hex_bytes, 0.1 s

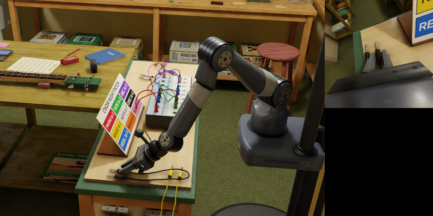R -119 968 1238, -75 65 12, 15 0 99, 24. Base. Camera 998, 1 49 87, 100 -2 0

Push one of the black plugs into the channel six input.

800800800800800800FFF800800800
